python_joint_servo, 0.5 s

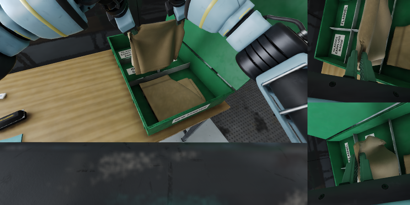R joints 112 6 -65 56 -140 91 113, 730 -106 300, 60 -19 -78, -78 -36 -51, 7. L joints 116 27 -76 91 -115 78 -9, 640 80 302, 60 -19 -78, -78 -36 -51, 7. Torso joints 440. Base. Head 0 58. Camera 164 0 518, 53 0 -85, 0 -100 0
right.servo_j([1.955, 0.108, -1.138, 0.986, -2.439, 1.590, 1.974])
right.gripper.move(0.007)
left.servo_j([2.025, 0.464, -1.327, 1.580, -2.002, 1.363, -0.149])
left.gripper.move(0.007)
torso.move(0.440)
base.move(0.000, 0.000, 0.000)
head.move(0.002, 1.010)

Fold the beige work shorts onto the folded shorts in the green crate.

right.servo_j([1.853, 0.241, -1.144, 1.254, -2.442, 1.653, 2.071])
right.gripper.move(0.004)
left.servo_j([1.969, 0.473, -1.358, 1.718, -2.072, 1.379, -0.020])
left.gripper.move(0.006)
